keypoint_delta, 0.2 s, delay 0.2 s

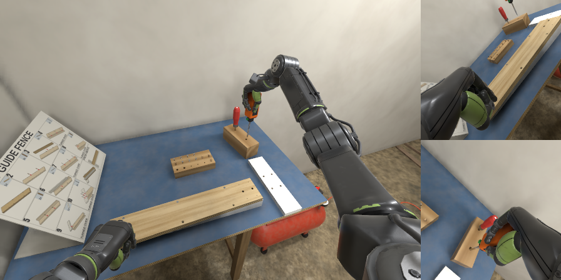R 158 400 695, -3 100 0, -51 -1 86, 16, tips 6 29 122, 20 41 116, 5 79 128, -12 80 121, -31 63 109. L -195 510 214, 5 97 26, -13 26 -96, 0, tips 21 -44 80, 17 -48 124, 6 -44 75, -10 -40 66, -22 -38 59. Base. Camera 1447, 0 63 78, 100 0 0

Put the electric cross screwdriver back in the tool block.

R501508503493500515508500490t514550469i500496497m500467488r500491499l506497499 L500500500t500500500i500500500m500501500r500500500l501500501
